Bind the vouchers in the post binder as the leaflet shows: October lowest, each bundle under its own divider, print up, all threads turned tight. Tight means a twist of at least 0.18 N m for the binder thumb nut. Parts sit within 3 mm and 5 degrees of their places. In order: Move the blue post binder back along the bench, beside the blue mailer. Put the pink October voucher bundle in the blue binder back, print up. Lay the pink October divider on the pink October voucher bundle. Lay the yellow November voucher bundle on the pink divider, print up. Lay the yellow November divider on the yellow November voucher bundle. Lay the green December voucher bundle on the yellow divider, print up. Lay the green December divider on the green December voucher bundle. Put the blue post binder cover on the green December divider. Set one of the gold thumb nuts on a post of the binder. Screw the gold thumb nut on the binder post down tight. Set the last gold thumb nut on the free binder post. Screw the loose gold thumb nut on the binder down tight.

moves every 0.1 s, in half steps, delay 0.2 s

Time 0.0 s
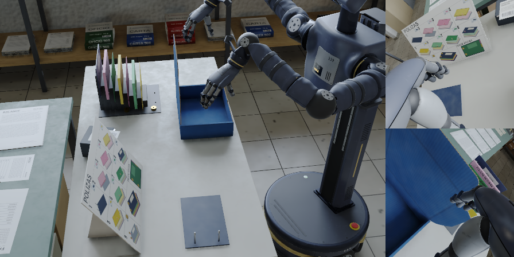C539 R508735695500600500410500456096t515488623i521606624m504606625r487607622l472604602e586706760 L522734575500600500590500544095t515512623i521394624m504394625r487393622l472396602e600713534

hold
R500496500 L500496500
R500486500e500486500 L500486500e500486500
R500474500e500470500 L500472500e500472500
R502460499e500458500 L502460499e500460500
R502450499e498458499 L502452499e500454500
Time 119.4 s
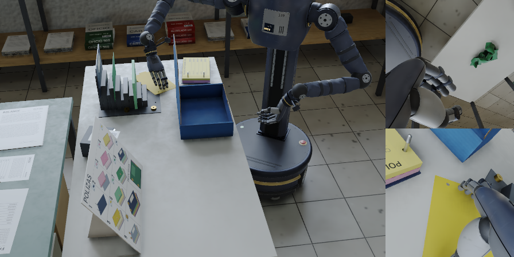C539 R458816735506600500536498407096t515463606i522630607m504633607r487631605l469625583e478729814 L579833677403521509479402502023t515472624i521434625m504434625r488433622l472431609e696794696

R487506548504484499500
R487506548504482501500m500494504
R488506550504482501500
R488506550504480501500m501493504
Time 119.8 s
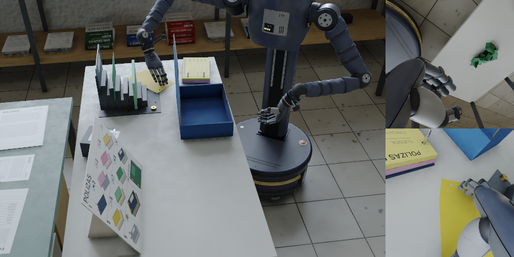C539 R456817744506600501545498411096t515463606i522630607m504631607r487631605l469625583e479727816 L579833677403521509479402502023t515472624i521434625m504434625r488433622l472431609e696794696

R489508552502478501500
R491508553502474501500
R491508553504472501500
R489506554504470501500
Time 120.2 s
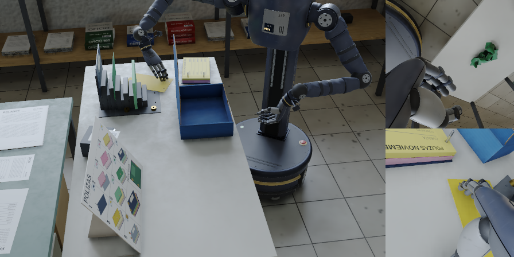C539 R453817754506600501558497419096t515463606i522630607m503631608r487631605l469625583e480727817 L579833677403521509479402502023t515472624i521434625m504434625r488433622l472431609e696794696

R491506551504468501500
R490504549504468501500m501495502
R491504547504470501500m501499501
R491504545502470501500m501499500
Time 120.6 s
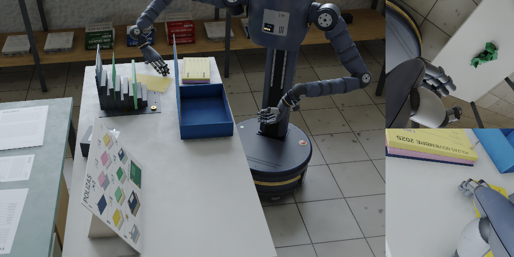C539 R451818765505600503576498435096t515463606i522630607m504628610r487631605l469625583e479727816 L579833677403521509479402502023t515472624i521434625m504434625r488433622l472431609e696794696

R491504540502470501500m501500500
R492504536502472501500
R492504530502478501500
R494504523502484501500m501499501
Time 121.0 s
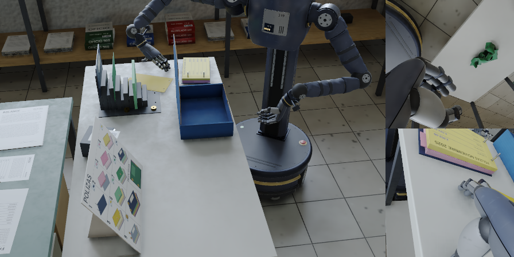C539 R449818773504600504587498450096t515463606i522630607m504629608r487631605l469625583e479728815 L579833677403521509479402502023t515472624i521434625m504434625r488433622l472431609e696794696

R498502513502490501500
hold
hold
hold
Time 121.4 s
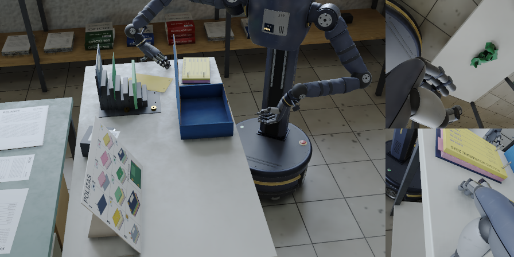C539 R449818777504600505591498459096t515463606i522630607m504631608r487631605l469625583e478729814 L579833677403521509479402502023t515472624i521434625m504434625r488433622l472431609e696794696

R498490501
R498474501
R500452500
R502438499m500501499
R502424499
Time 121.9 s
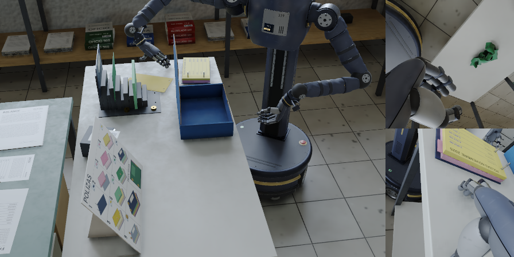C539 R448816777504600505591499459096t515463606i522630607m505629609r487631605l469625583e479728815 L579833677403521509479402502023t515472624i521434625m504434625r488433622l472431609e696794696

R500420500m499501499
R500430500
R500448500
R499472498
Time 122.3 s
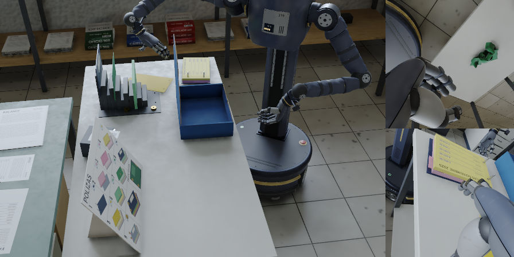C539 R448800777503600505591499460096t515463606i522630607m504630608r487631605l469625583e482723820 L579833677403521509479402502023t515472624i521434625m504434625r488433622l472431609e696794696

hold
hold
hold
R501508477500498500500
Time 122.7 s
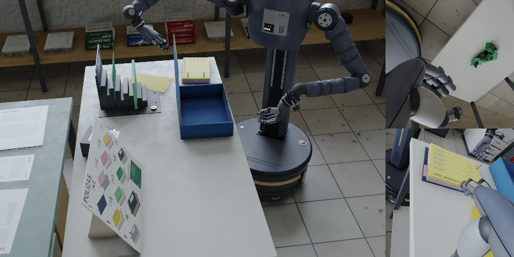C539 R448793777503600505591499460096t515463606i522630607m504630608r487631605l469625583e483721822 L579833677403521509479402502023t515472624i521434625m504434625r488433622l472431609e696794696

R501518449500496500500
R500526425500494500500
R500530410500494500500
R502532403500492500500
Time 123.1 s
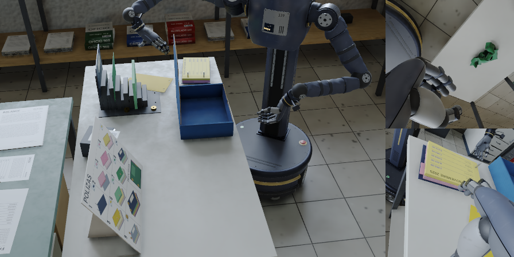C539 R449795772503600505592499461096t515463606i522630607m504630608r487631605l469625583e481723819 L579832677403521509479402502023t515472624i521434625m504434625r488433622l472431609e696794696

R502532403500492500500
R502532405500494500500
R502530411498494501500
R501522429498494501500
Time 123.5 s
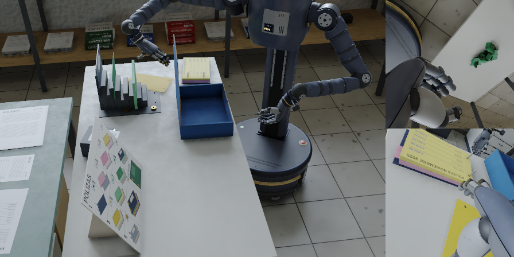C539 R449802752503600506594499466096t515463606i522630607m504630608r487631605l469625583e475733807 L579833677403521509479402502023t515472624i521434625m504434625r488433622l472431609e696794696

R501516448
R502508472500498500500
hold
hold
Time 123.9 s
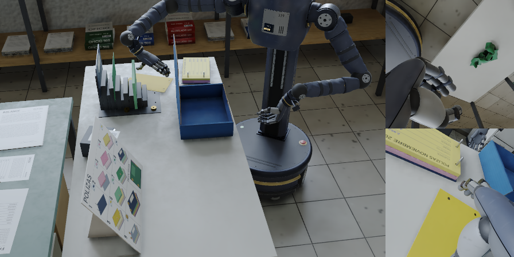C539 R449807736504600506595498469096t515463606i522630607m504630608r487631605l469625583e472741795 L579833677403521509479402502023t515472624i521434625m504434625r488433622l472431609e696794696

hold
R501522502498500501500
R499540502
R499542502
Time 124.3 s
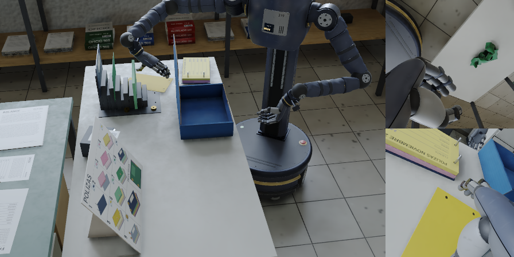C539 R450807735504600506595498470096t515463606i522630607m504630608r487631605l469625583e472742794 L579833677403521509479402502023t515472624i521434625m504434625r488433622l472431609e696794696

R501534502
R502526499
R500518500
R500510500
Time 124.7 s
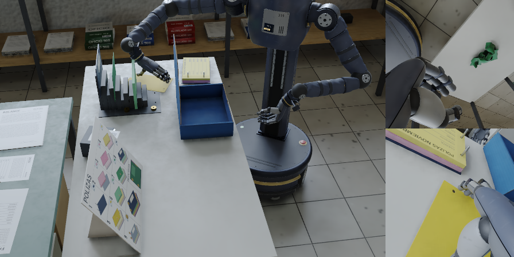C539 R449815736504600505595498470096t515463606i522630607m504630608r487631605l469625583e472744792 L579833677403521509479402502023t515472624i521434625m504434625r488433622l472431609e696794696

Rt500500501
Rm500499502
hold
R499506504t500501501
R501508516m500498502
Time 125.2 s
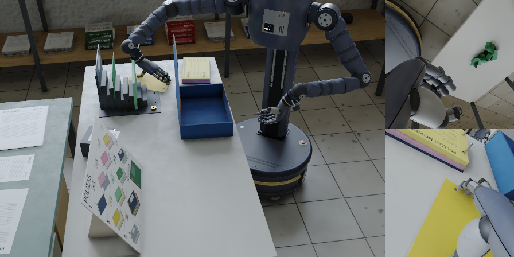C539 R450817736504600504595498470096t515463606i522630607m504631607r487631605l469625583e472745792 L579833677403521509479402502023t515472624i521434625m504434625r488433622l472431609e696794696

R503508530500502500500
R504508541
R503508545502504499500t504501501m502496503
R503506545
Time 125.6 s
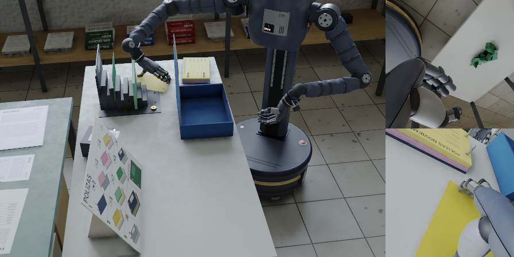C539 R450817739503600504595498469096t512464606i522630607m503632607r487631605l469625583e472744794 L579833677403521509479402502023t515472624i521434625m504434625r488433622l472431609e696794696

R503506543502504499500t504501501
R502506541500504500500m501496502
R503508545500506500500
R502508547502508499500t503501501m502495502
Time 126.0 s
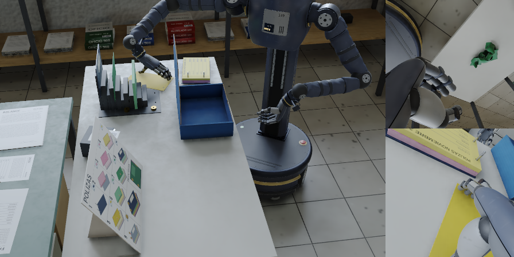C539 R451817748504600504594498467096t515463606i522630607m504632608r487631605l469625583e473740801 L579833677403521509479402502023t515472624i521434625m504434625r488433622l472431609e696794696

R501508550502510499500
R501508550502510499500
R499508552502508501500
R499508552502508499500m501495503
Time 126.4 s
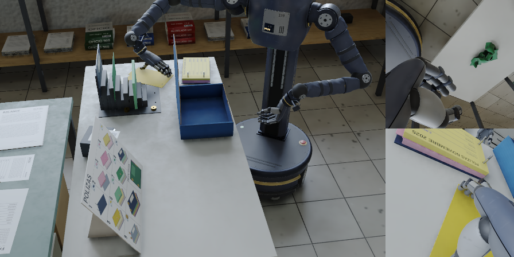C539 R451817757504600504592498461096t515463606i522630607m504631608r487631605l469625583e475735807 L579833677403521509479402502023t515472624i521434625m504434625r488433622l472431609e696794696

R500508554502508499500
R502508554502508499500
R501506552500508500500
R499506552501508502500
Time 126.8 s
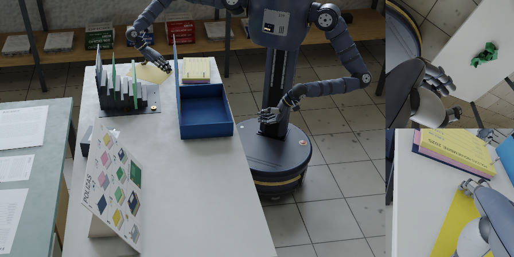C539 R451818767504600504590498456096t516463606i522630607m504631608r487631605l469625583e477730811 L579833677403521509479402502023t515472624i521434625m504434625r488433622l472431609e696794696

R499506551502508499500e510488518
R500508548502508499500t501501501
R501506544m502495503
R501506531502504499500
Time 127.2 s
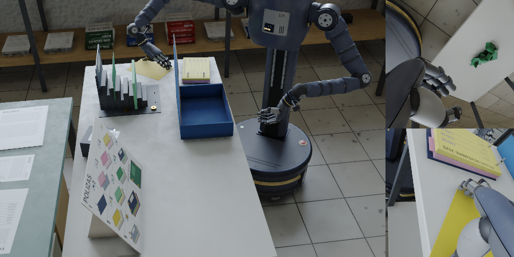C539 R451818777505600503587497450096t516463606i522630607m504630608r487631605l469625583e479725815 L579833677403521509479402502023t515472624i521434625m504434625r488433622l472431609e696794696

R500508515502502499500
hold
Rt500502502
R500508506
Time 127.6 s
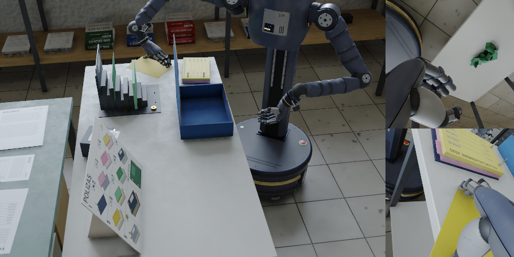C539 R451818781505600503586498448096t516463606i522630607m505630608r487631605l469625583e480723817 L579833677403521509479402502023t515472624i521434625m504434625r488433622l472431609e696794696

R498508515
R498508528
R498508534
R499508532m501496503
R498508521
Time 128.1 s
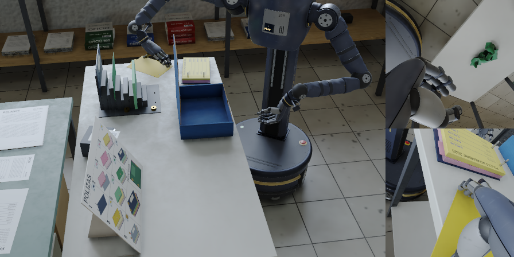C539 R451818783505600503586498448096t514464606i522630607m504630608r487631605l469625583e480723818 L579833677403521509479402502023t515472624i521434625m504434625r488433622l472431609e696794696

Rt503501501
R500508506
hold
R499506504
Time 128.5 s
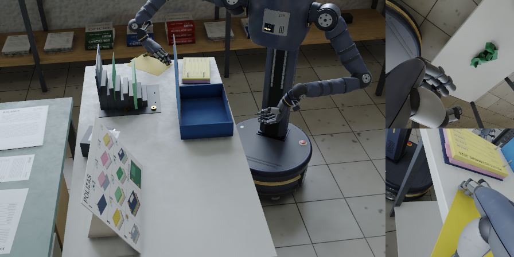C539 R451818787505600503586498448096t514464606i522630607m504631608r487631605l469625583e481722818 L579833677403521509479402502023t515472624i521434625m504434625r488433622l472431609e696794696

R499496504m501495502
R499482504
R501460502m500497501
R502438499t499500499m499503498
R502420499t499499499m499504498
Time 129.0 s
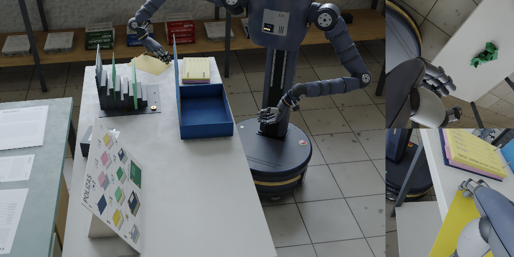C539 R450815788505600504586498448096t517464607i522630607m505626610r487631605l469625583e482721819 L579833677403521509479402502023t515472624i521434625m504434625r488433622l472431609e696794696

R502414499
R500424500t499499500
R500444500
R500470500m500501500
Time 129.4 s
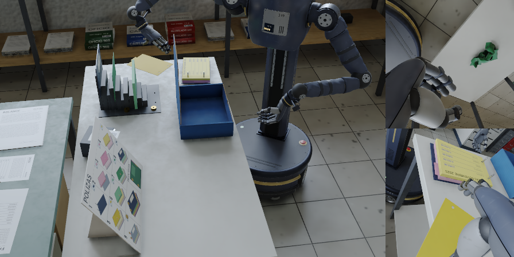C539 R451798788504600504586498448096t516464606i522630607m504630608r487631605l469625583e486714824 L579833677403521509479402502023t515472624i521434625m504434625r488433622l472431609e696794696

hold
hold
hold
hold
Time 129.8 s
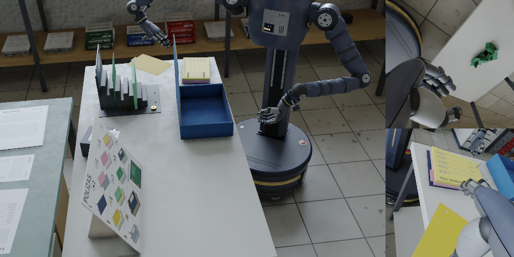C539 R451793788505600504586498448096t515463607i522630607m504631608r487631605l469625583e488711825 L579833677403521509479402502023t515472624i521434625m504434625r488433622l472431609e696794696

hold
Rt500501500i500499501
Rt500505505i500493506m500496503r500499501
Rt500512510i500485512m500491508r500494506l500497504
Rt498520514i500481514m500481514r500487511l501492509
Rt501518511i500482510m500480513r500484512l502484516
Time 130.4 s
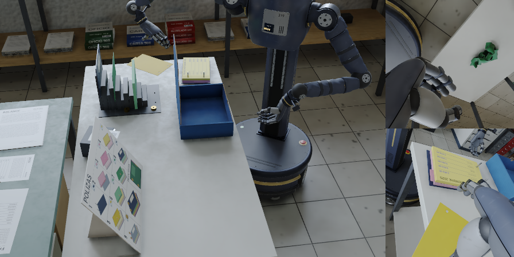C539 R451793788505600504586498448096t515466609i521626611m504629610r488630605l469625584e488711825 L579833677403521509479402502023t515472624i521434625m504434625r488433622l472431609e696794696

Rt503512507i500491505r500483511
Rt504506503i500495503m500493504
Rt500503501r500493504l501494504
Rr500497501l500497502
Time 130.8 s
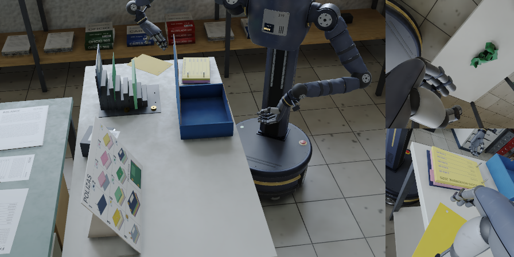C539 R451793788505600504586498448096t516486622i521608623m504608624r488612619l472609599e488711825 L579833677403521509479402502023t515472624i521434625m504434625r488433622l472431609e696794696

R498488492501504504500t498508502i500487502m500491500r500490500l500492504
R494468481503510510500t499516502i500483502m500488500r500487500l500491505
R489444466507516515500t499516501m500489500r500488500
R483426453510522518500t500511500i500489500m500488500r500488500l500495502
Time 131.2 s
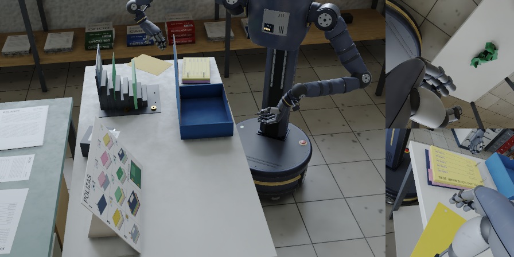C539 R450791787503600504585500447094t516492624i521599625m504602625r488602622l472601604e488711826 L579833677403521509479402502023t515472624i521434625m504434625r488433622l472431609e696794696

R478420442513524521500t500508500i500490500m500488500r500488500l500492503
R473422433515524521500t500511500i500490500m500488500r500488500l500492502e500474485
R469428426514520517500t500511500i500489500m500488500r500488500l500486502e485484471
R467436418512518513500t500509500i500488500m500488500r500488500l500486500e471500461
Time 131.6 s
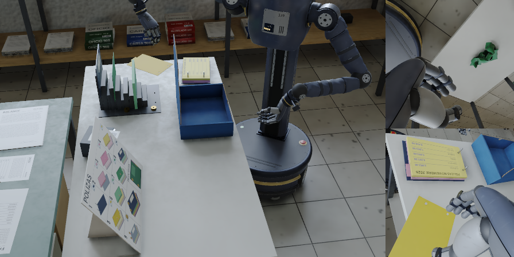C539 R445774775489598515572518433058t515509625i521581626m504585626r488584622l472590609e491704826 L579833677403521509479402502023t515472624i521434625m504434625r488433622l472431609e696794696

R465450419510514512500t500509500i500487500m500488500r500488500l500488500e461518455
R464462425507508508500t500509500i500493500m500488500r500489500l500489500e458530452
R466470431502504506500t500510500i500496500m500494500r500495500l500495500e458538450
R468476437497504503500t500504499i500498499m500496499r500497500l500495500e462536451
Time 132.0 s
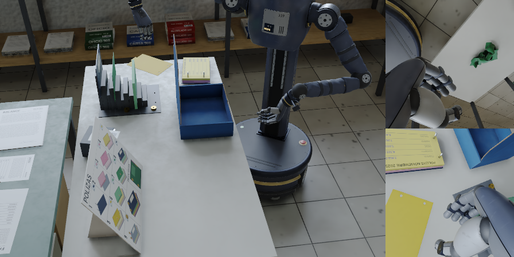C539 R439763760483596523564529429035t515520625i521568626m504571626r488571622l472575609e486705819 L579833677403521509479402502023t515472624i521434625m504434625r488433622l472431609e696794696

R470482444494502500500l500497500e473518452
R472486448492500500500t500502500m500499500e482486449
R468492443485500500500e487472445
R461496435476500497500
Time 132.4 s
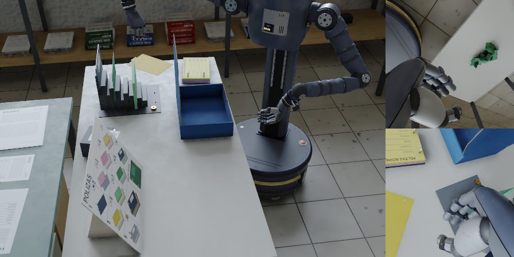C539 R431758746483596521562527426024t515526624i521565625m504566625r488566622l473568609e477710805 L579833677403521509479402502023t515472624i521434625m504434625r488433622l472431609e696794696

R459504441467500495500
R464510459463500495500
R475512479462502493500
R484514495462504493500
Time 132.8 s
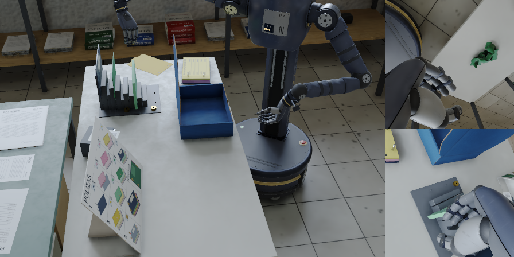C539 R424758734486599504562512423022t515528625i521565625m504566625r488566622l473568609e475708796 L579833677403521509479402502023t515472624i521434625m504434625r488433622l472431609e696794696

R489516505463506495500
R494518514464508492500
R499520523464510492500
R505522530464510492500
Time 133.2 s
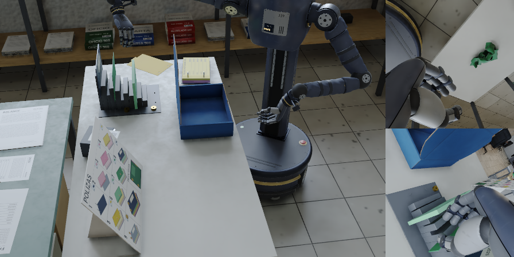C539 R421762732492596475559484420022t515528625i521565625m504566625r488566622l473568609e474720802 L579833677403521509479402502023t515472624i521434625m504434625r488433622l472431609e696794696

R511526530466512492500
R513528536467514489500
R516530545469516489500
R521530554470518490500
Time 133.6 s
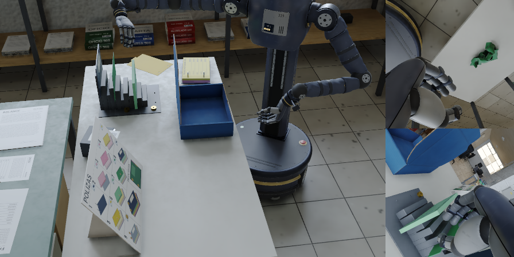C539 R422766737494588454551463422022t515528625i521565625m504566625r488566622l473568609e477742810 L579833677403521509479402502023t515472624i521434625m504434625r488433622l472431609e696794696

R528530563470518490500
R531532568472520490500
R532534572474522489500
R537534574474522489500e582570529
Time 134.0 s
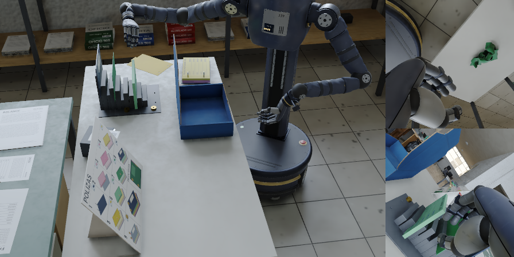C539 R427772749493576436537442427022t515528625i521565625m504566625r488566622l473568609e488767816 L579833677403521509479402502023t515472624i521434625m504434625r488433622l472431609e696794696

R543536579474522489500e588564527
R545540585476524489500e594562521
R547544586476526489500e596558514
R549548583478528490500e597550508
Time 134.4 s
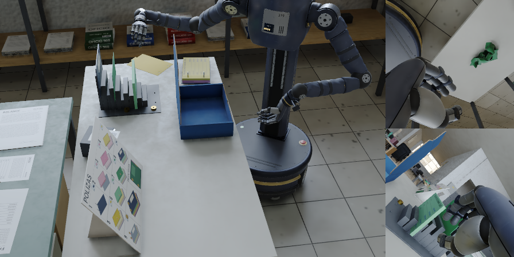C539 R436780768485562423517425436022t515528625i521565625m504566625r488566622l473568609e511786823 L579833677403521509479402502023t515472624i521434625m504434625r488433622l472431609e696794696

R549550583479528492500e596544500
R548556581481528493500e590540493
R546562576481530493500e584536487
R541568567481530493500
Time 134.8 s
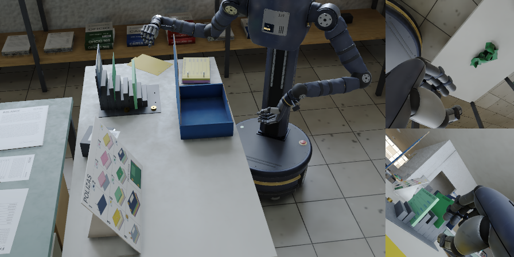C539 R446791786471550419499415448022t515528625i521565625m504566625r488566622l473568609e531796824 L579833677403521509479402502023t515472624i521434625m504434625r488433622l472431609e696794696

R535574554480530496500
R524580537480528496500
R515578521482524497500
R504566507487518498500
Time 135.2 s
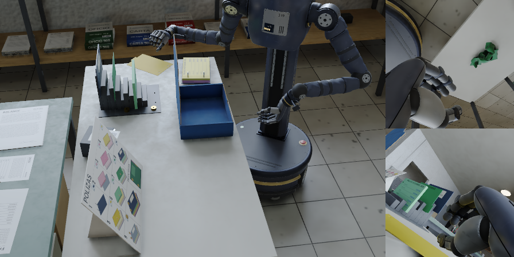C539 R452804797457541420487409461022t515528625i521565625m504566625r488566622l473568609e543802820 L579833677403521509479402502023t515472624i521434625m504434625r488433622l472431609e696794696

R499546498491512499500
R499522498496506499500
hold
hold
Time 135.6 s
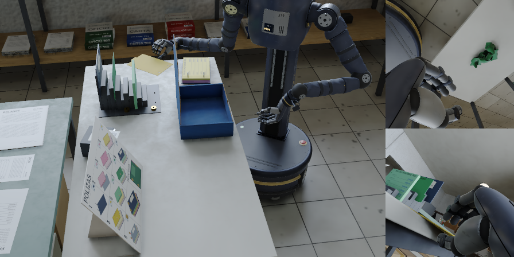C539 R453816798448534422481406471022t515528625i521565625m504566625r488566622l473568609e547806812 L579833677403521509479402502023t515472624i521434625m504434625r488433622l472431609e696794696

hold
R489500485
R480500470499498498500
R478498469
R482498474500500500500
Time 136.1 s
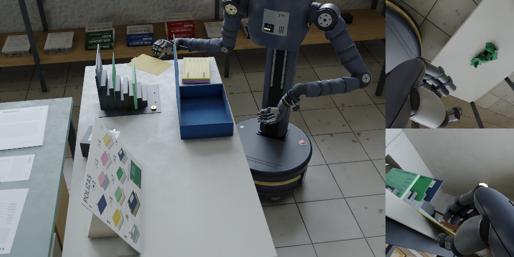C539 R452816798448534422481406471022t515528625i521565625m504566625r488566622l473568609e547806811 L579833677403521509479402502023t515472624i521434625m504434625r488433622l472431609e696794696

R487500477
R488500481
R492500488
hold
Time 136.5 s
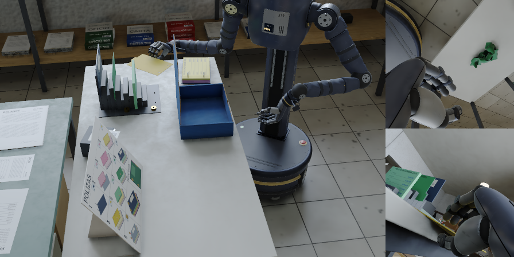C539 R448816791448534422481406471022t515528625i521565625m504566625r488566622l473568609e544807808 L579833677403521509479402502023t515472624i521434625m504434625r488433622l472431609e696794696

hold
Rt500505500i500497501m500496500r500496500l500496500
Rt500506500m500495500r500495500l500495500
Rt500506500i500495500m500495500r500495500l500495500
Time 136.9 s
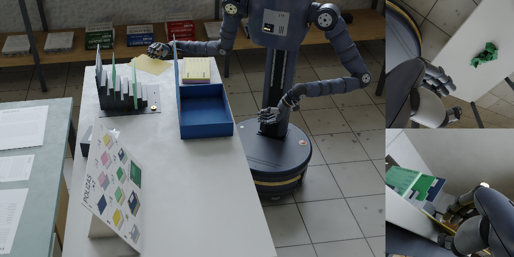C539 R447816790448534422481406471022t515528625i521565625m504566625r488566622l473568609e544808807 L579833677403521509479402502023t515472624i521434625m504434625r488433622l472431609e696794696

Rt500506500i500493500m500495500r500495500l500495500
Rt500505500i500493500m500495500r500495500l500495500
Rt500506500i500494500m500495500r500495500l500495500
Rt499506500i500493500m500495500r500495500l500495500
